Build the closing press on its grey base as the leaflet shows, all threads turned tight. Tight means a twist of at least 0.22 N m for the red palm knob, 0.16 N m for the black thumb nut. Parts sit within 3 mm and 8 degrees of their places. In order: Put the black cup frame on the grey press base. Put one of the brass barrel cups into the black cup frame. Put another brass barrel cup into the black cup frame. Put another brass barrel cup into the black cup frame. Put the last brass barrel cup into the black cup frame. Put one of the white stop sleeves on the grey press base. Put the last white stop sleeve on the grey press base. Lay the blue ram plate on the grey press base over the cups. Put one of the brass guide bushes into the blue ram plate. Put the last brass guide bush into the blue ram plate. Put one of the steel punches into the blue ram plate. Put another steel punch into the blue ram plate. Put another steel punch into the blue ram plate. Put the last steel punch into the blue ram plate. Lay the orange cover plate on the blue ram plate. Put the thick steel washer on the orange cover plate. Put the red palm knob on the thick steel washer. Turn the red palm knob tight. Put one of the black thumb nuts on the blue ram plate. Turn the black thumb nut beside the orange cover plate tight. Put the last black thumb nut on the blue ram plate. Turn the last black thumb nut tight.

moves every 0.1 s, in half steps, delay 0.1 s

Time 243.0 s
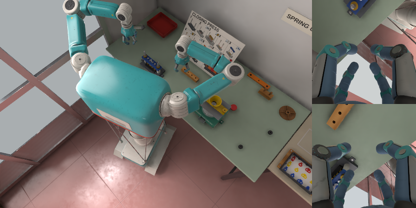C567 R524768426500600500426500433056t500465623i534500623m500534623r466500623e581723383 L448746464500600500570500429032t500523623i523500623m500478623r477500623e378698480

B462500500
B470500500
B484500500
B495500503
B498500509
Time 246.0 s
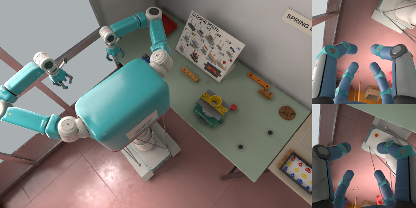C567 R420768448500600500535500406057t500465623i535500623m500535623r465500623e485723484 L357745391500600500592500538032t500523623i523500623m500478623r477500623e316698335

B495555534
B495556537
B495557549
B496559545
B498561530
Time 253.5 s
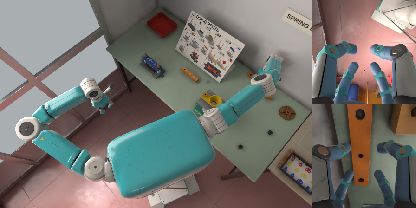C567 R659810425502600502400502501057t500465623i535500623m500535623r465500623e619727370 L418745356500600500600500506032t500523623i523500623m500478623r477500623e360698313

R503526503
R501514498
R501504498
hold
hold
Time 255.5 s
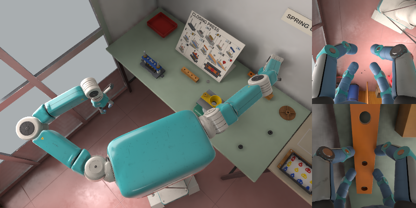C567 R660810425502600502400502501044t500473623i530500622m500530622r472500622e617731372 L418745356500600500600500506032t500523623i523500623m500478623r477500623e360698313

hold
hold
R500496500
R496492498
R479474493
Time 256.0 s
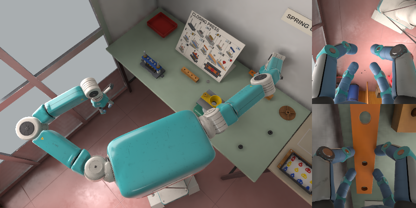C567 R660806425502600502400502501044t500473623i530500622m500530622r472500622e618727371 L418745356500600500600500506032t500523623i523500623m500478623r477500623e360698313

R461454484
R458432481
R471416487500498500500
R484408493499496502500
R487408494499496502500
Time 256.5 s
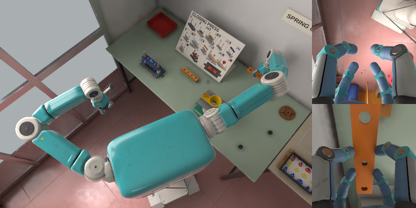C567 R652791422502600502400502500044t500473623i530500622m500530622r472500622e622709363 L418745356500600500600500506032t500523623i523500623m500478623r477500623e360698313

R474416490499496502500
R455430484499496502500
R435442479499496502500
R422452473498496499500m501488496e500456456
R416458473498496499500m501488496e499462458
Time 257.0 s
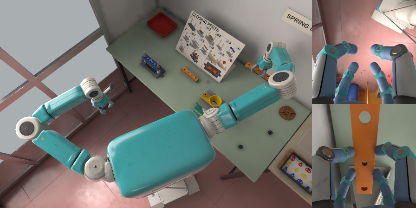C567 R638771418502600501400502496044t500473623i530500622m500530622r472500622e622693351 L418745356499600500600500506032t500523623i523500623m500478623r477500623e360698313

R414458472499496502500m501488496
R414458472499496502500m501488496
R414458472499494502500m502488497r511501497
R414458472m502488497
R414458472499496502500m502488496
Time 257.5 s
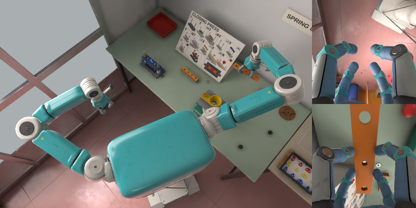C567 R617762412501600501400501492044t500473623i530500622m500530622r472500622e621686343 L418745356499600500600500506032t500523623i523500623m500478623r477500623e360698313

R414458472499496502500i488501497m502488496
R414458472499496502500i488501497m502488496r511501496
R433468478499496502500i488501497m502488496r511501496
R469484490i488501496m502488496r511501496
R495494498i488501496m502488496r511501496
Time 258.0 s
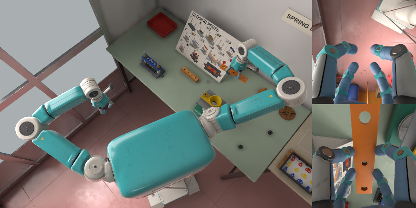C567 R596753405500600500401500489044t500473623i530500622m500530623r472500623e620682339 L418745356500600500600500506032t500523623i523500623m500478623r477500623e360698313

Ri488501496m502488496r511501496
Ri488501496m502488496r511501496
Ri488501496m502488496r511501496 B503500502
Ri488501496m502488496r511501496 B512500508
Ri488501496m502488496r511501496 B524501518
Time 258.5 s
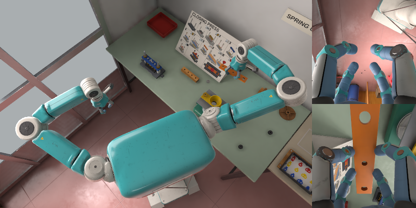C567 R596752406500600500401500488044t500472623i530500622m500530623r472500623e620682339 L418745356499600501600501506032t500523623i523500623m500478623r477500623e360698313

Ri488501496m502488496r511501496 B535501526
R495500506i488501496m502488496r511501496 B545500531
Ri488501496m502488496r511501496 B554501538
Ri488501496m502488496 B560502543
Ri488501496m502488496r511501497 L495500501 B564503545
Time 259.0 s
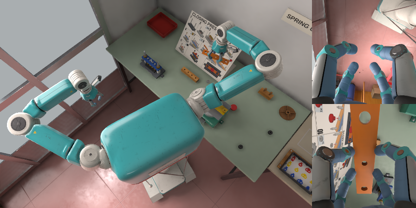C567 R572753439500600500403500477044t500472623i530500622m500530623r472500623e605682371 L401745368499600500598501518032t500523623i523500623m500478623r477500623e350698318

R497496501i487501496m502488496r511501497 B564503544
Ri487501496m502488496r511501497 B561504539
Ri487501496m502488496r511501496 B555505531
Ri487501496m502488496r511501496 B547506521
R503496497t500507498i487501496m502488496r511501496 L501498498 B538506508
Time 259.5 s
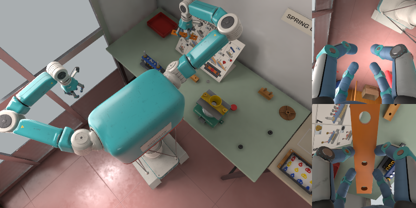C567 R528753481500600500409500459044t500472623i530500622m500530623r472500623e574682421 L374745379500600500593500536032t500523623i523500623m500478623r477500623e334698320

R507496496i487501496m502487496r511501496 B526507496
Ri487501496m502487496r511501496 B512508487
Ri487501496m502488496 B503508479
Ri487501496m502488496 B499507478
R501498499i487501496m502488496 B498506472
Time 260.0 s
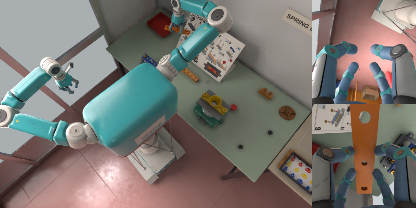C567 R524752487500600500409500459044t500472623i530500622m500530623r472500623e566682431 L369745387499600500594500535032t500523623i523500623m500478623r477500623e326698328

Ri487501496m502488496 B498506461
Ri487501496m503488496 L502498501 B497505451
Ri487501496m503487496 B497504442
Ri487501496m503487496 B497502436
R501498498i487501496m503488496 L499498502 B497500429
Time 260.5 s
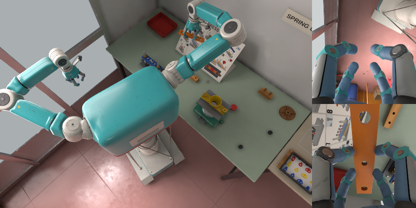C567 R545752473500600500403500475044t500472623i530500622m500530623r472500623e576682414 L376745399499600500598500520032t500523623i523500623m500478623r477500623e325698346

R503498499i487501496m503488496 B497499424
Ri487501496m503487496r510501497 L501498498 B498497423
Ri487501496m503487496 B498495424
Ri487501496m503487496 B499493426
Ri487501496m503488496 L500498500 B499491431
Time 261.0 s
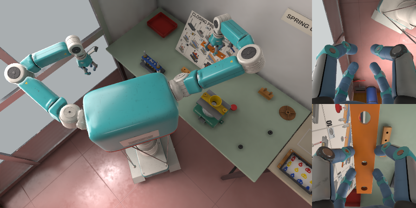C567 R575753443500600500400500501044t500472623i530500622m500529623r472500623e589682378 L392745417500600500600501493032t500523623i523500623m500478623r477500623e328698379

Rm503488496 B499489441
Rm503488496 B498488452
Rm503488496 B499486462
R498496500m503488496 B500485471
Rm503488496 L500498500 B501484486
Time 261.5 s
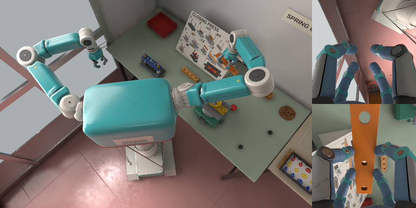C567 R590752420500600500402500519044t500472623i530500622m500529623r472500623e592682351 L405745427500600501597500475032t500523623i523500623m500478623r477500623e337698403

R498498504m503488496 L496498500
Rm503488496
Rm503488496
Rm503488496 L502498498
Rm503488496
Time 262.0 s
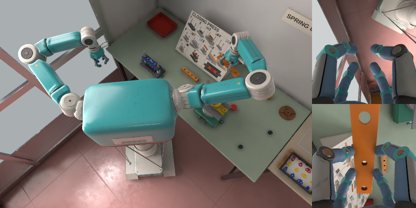C567 R591753418500600500402500521044t500472623i530500622m500529623r472500623e592682348 L406745428500600500597500474032t500523623i523500623m500478623r477500623e338698406

Rm503487496
R500496498m503487496
Rm503488496
Rm503488496
R496498502m503488496 B500500500
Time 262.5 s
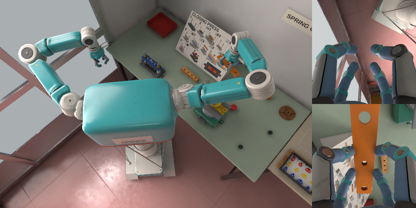C567 R591753418500600500402500521044t500472623i530500622m500529623r472500623e592682348 L406745428500600500597500474032t500523623i523500623m500478623r477500623e338698406

R463502512500498500500m503487496
R423506524500496500500m503487496
R400508534500496500500m503488496
R398510536500496500500m503488496
R400510536502494500500m503488496
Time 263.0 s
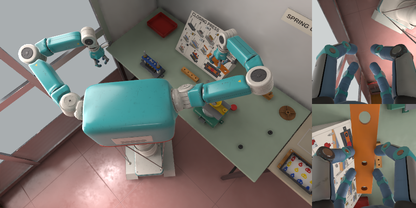C567 R575755424500600500402500518044t500472623i530500622m500529623r472500623e595686354 L406745428500600500597500474032t500523623i523500623m500478623r477500623e338698406

R400508536502494500500m503487496
R398508536500496500500m503487496
R398508536500496500500m503487496
R398508536502494500500m503488496
R400510534502494500500m503488496e465560609
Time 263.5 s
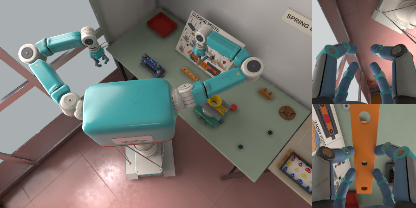C567 R547758434501600501401500513044t500472623i530500622m500529623r472500623e598706380 L406745428500600500597500474032t500523623i523500623m500478623r477500623e338698406

R400510534500496500500m503488496e451550607
R400508534500496500500m503487496e439540602
R398508534502494500500m503487496
R398508534502494502500m503488496
R400510534500496502500m503488496
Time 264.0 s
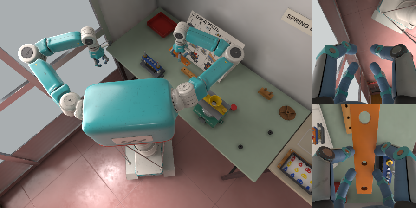C567 R520761444501600501400500508044t500472623i530500622m500529623r472500623e585719408 L406745428500600500597501474032t500523623i523500623m500478623r477500623e338698406

R400510534500496500500m503487496
R398508534502494500500m503487496e413496563
R400508534502494500500m503487496e412486555
R400508534502496500500m503488496e406496549
R402510534502496500500m503488496e405506540
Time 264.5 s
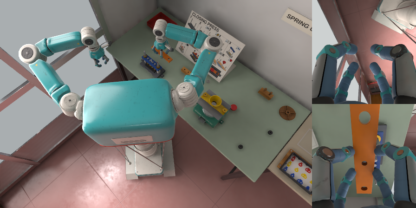C567 R493765454501600501400501504044t500472623i530500622m500529623r472500623e562721427 L406745428500600500597500474032t500523623i523500623m500478623r477500623e338698406

R419520528502496502500m503487496e423510528
R440536520500496502500i486500495m503487495
R469548511m503487495
R490552503m503488495
R502536498m503488496
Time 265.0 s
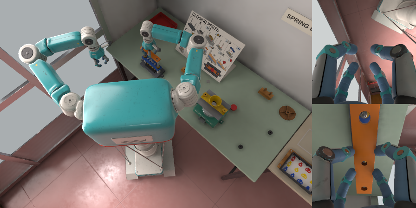C567 R476774460500600501400500501044t500472623i529500622m500529622r472500623e543725433 L406745428500600500597500474032t500523623i523500623m500478623r477500623e338698406

Rm503488496
Rm503488496
R500496498m503488496
R500498498m503488496
R500508498502500498500m503488497
R500516498503500494500m503488497
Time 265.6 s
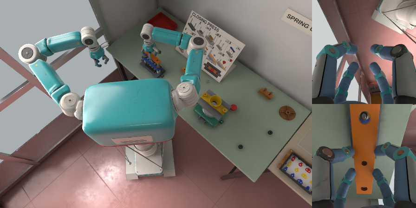C567 R477778460500600502400500501044t500472623i529500622m500529622r472500623e544728433 L406745428500600500597500474032t500523623i523500623m500478623r477500623e338698406

R500512498m503488496
Rm503488496
Rm503488496
Rm503488496
Rm503488496
R502498500m503488496
R502500500500500502500m503488496
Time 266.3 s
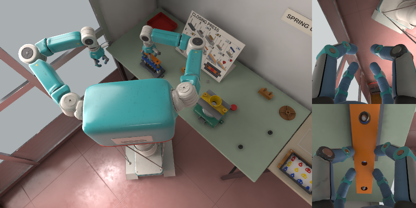C567 R477781460503600503400503501044t500472623i529500622m500529622r472500623e543729433 L406745428500600500597500474032t500523623i523500623m500478623r477500623e338698406

R500504500m503488496
R500504498m503488496
R500502498i487500496m503488496
Rm503488496
R500498498m503488496
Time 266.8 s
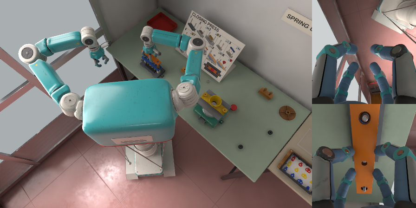C567 R477782460502600502400502501044t500472623i529500622m500529622r472500623e543730433 L406745428500600500597500474032t500523623i523500623m500478623r477500623e338698406

Rm503488496
Rm503488496
R500508498m503488496
R498522498m503488496
R498530498m503488496
R500532498m503488496
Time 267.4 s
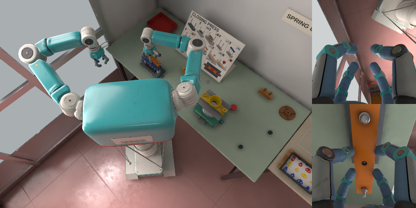C567 R477786460502600503400502501044t500472623i529500622m500529622r472500623e543732433 L406745428500600500597500474032t500523623i523500623m500478623r477500623e338698406

R500532498m503488496
R500530498502500500500t500506498i489500497m503490497r508500497
R500518498t500502499i496500499m501496499r503500499
Rt500499500i501500500m500501500r499500500
R500498498t500498500i502500500m500502500r498500500
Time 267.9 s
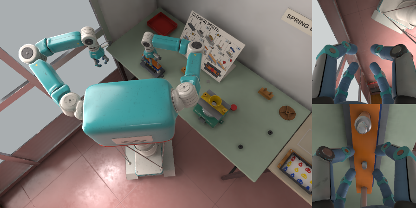C567 R477793460502600503400502501045t500471623i530500622m500530623r471500623e543736432 L406745428500600500597500474032t500523623i523500623m500478623r477500623e338698406

Rt500497500i503500500m500503500r497500500
Rt500496500i503500500m500503500r497500500
Ri503500500m500503500r497500500
Rt500498500r497500500
R500494498t500499500i500500501m500501500
R498472498t500499500
R498450498
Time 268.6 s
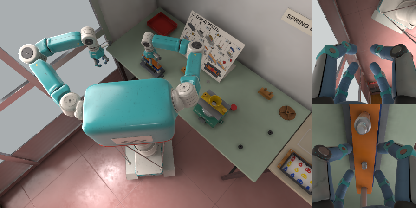C567 R477793460502600503400502501055t500466623i535500623m500534623r466500623e543736432 L406745428500600500597500474032t500523623i523500623m500478623r477500623e338698406

R498458496i501500500
R500482496i501500500
hold
hold
R502452498
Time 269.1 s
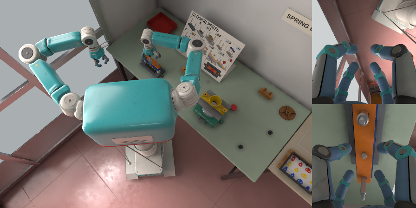C567 R476786460502600503400502501055t500466623i535500623m500534623r466500623e543733433 L406745428500600500597500474032t500523623i523500623m500478623r477500623e338698406

R509412495t500504500i495500500m500497501r504500500
R534416485500500502500t500512500i488500500m500489501r512500500
R563446476500500504500i488500500m500489500
R587472471500500504500t500512500i487500500m500487500r512500500
R598488466498500504500t500502500i496500499m500496499r503500499e599488456
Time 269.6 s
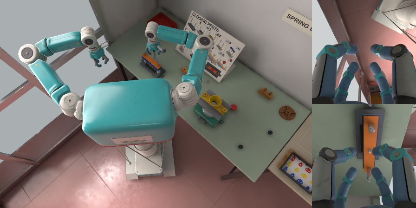C567 R486770457500600504400500501036t500476623i525500624m500526623r475500623e551726431 L406745428500600500597500474032t500523623i523500623m500478623r477500623e338698406

R600496464497500506500t500505498i491500497m500491497r508500497
R602498464499500506500t500504500i496500500m500495500r505500500
R602498464500500504500t500504499i495500499m500495499r504500499
R600498464498500504500t500500501i500500501m500500501r500500501
R600498464497500506500t500501500i498500500m500498500r501500500
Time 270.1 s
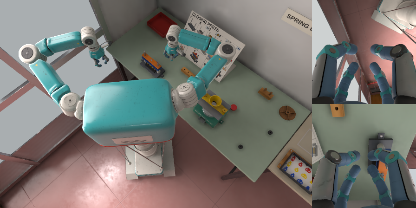C567 R513770448495600503400495501021t500483622i517500622m500517622r483500622e577723416 L406745428500600500597500474032t500523623i523500623m500478623r477500623e338698406

R600498466t500504499i494500498m500494498r506500498
R600502466500500504500t500501500i499500500m500499500r501500500
R596506468499500506500t500503499i495500498m500495498r505500498
R592516469499500506500t500498501i503500502m500503502r498500502
R587528471500500504500
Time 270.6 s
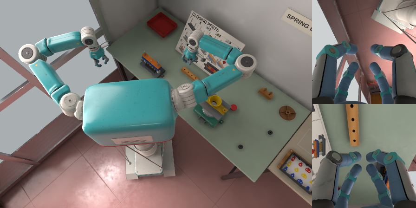C567 R539771439490599502401490501015t500485622i513500622m500514621r486500621e596715390 L406745428500600500597500474032t500523623i523500623m500478623r477500623e338698406

R579544472500500504500
R573554475498500504500i502500500m500501500
R567566479498500504500
R562578480499500506500
R558584480499500506500
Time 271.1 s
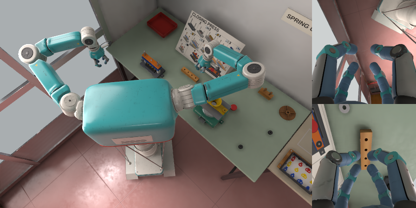C567 R559786432486599500401486501020t500483623i516500623m500516623r484500623e600707374 L406745428500600500597500474032t500523623i523500623m500478623r477500623e338698406

R554584481500500504500
R538584486
R523580492
R508550497500500500500
hold
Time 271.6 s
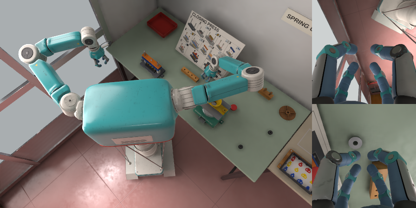C567 R570809428483599500401483501020t500483623i517500623m500516623r484500623e602714373 L406745428500600500597500474032t500523623i523500623m500478623r477500623e338698406

hold
hold
hold
hold
hold
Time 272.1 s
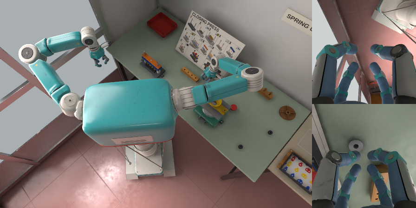C567 R570809429483599500401483501020t500483623i517500623m500516623r484500623e602716373 L406745428500600500597500474032t500523623i523500623m500478623r477500623e338698406

hold
R500498500
hold
hold
R502508496e500498504
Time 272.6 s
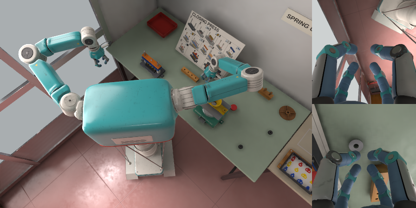C567 R570809429483599500401483501020t500483623i517500623m500516623r484500623e602716373 L406745428500600500597500474032t500523623i523500623m500478623r477500623e338698406

R503518494
R502520496
R500514496
R499506488
R497504476
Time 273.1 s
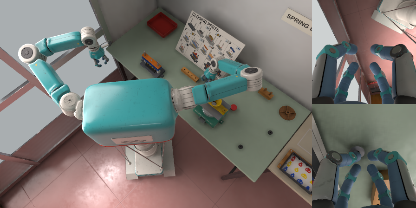C567 R570813428483599500401483501018t500485622i517500623m500516623r484500623e602717374 L406745428500600500597500474032t500523623i523500623m500478623r477500623e338698406

R497502468
R499502468t500496502
R499502470
R499502470t500495503
R499502468
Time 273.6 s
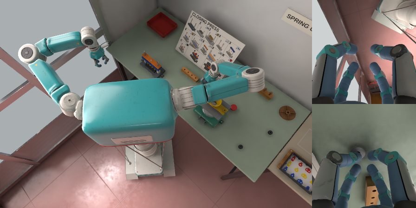C567 R570813421483599500401483501017t500486622i517500623m500516623r484500623e602714371 L406745428500600500597500474032t500523623i523500623m500478623r477500623e338698406

R499498470t500494503
R502484478t500494503
R505470488t500494503
R504472498t500499500
Rt500502499
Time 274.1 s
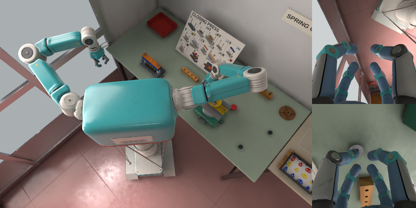C567 R570809417483599500401483501023t500480625i517500623m500516623r484500623e602708368 L406745428500600500597500474032t500523623i523500623m500478623r477500623e338698406

Rt500503498
hold
R500492498
R500458498
R502422498
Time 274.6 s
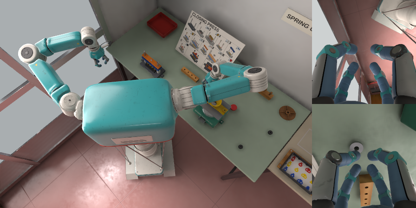C567 R570807417483598500402483501020t500483623i517500623m500516623r484500623e602707368 L406745428500600500597500474032t500523623i523500623m500478623r477500623e338698406

R500406498
R498404498
R500406498
R500412498
R500444498
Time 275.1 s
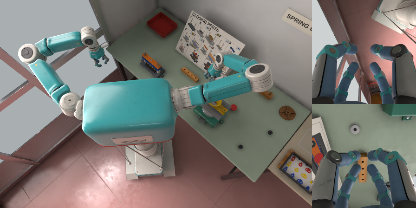C567 R570783417483599500401483501020t500483623i517500623m500516623r484500623e597690360 L406745428500600500597500474032t500523623i523500623m500478623r477500623e338698406

R500480498
hold
hold
hold
hold
hold
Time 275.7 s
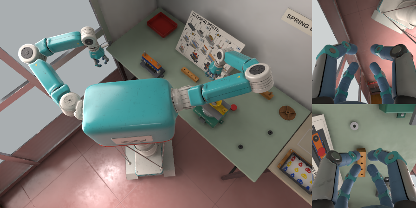C567 R570779417483599500401483501020t500483623i517500623m500516623r484500623e595687358 L406745428500600500597500474032t500523623i523500623m500478623r477500623e338698406

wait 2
Rt500498501i504500502m500503501r495500501
Rt500484505i517500505m500517505r477500505
Rt500466505i550500502m500536505r446500501
R500498498t500458502i566500490m500540502r432500488
Rt500463497i561500481m500533498r448500485
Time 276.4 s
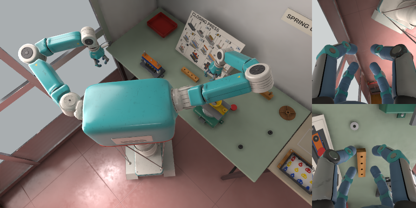C567 R570779417483599500401483501050t500468628i534500628m500531628r462500629e596687358 L406745428500600500597500474032t500523623i523500623m500478623r477500623e338698406

Rt500477495i538500481m500528494r471500486
Rt500487496
Rt500493497i507500494r490500492
Rm500504499
hold
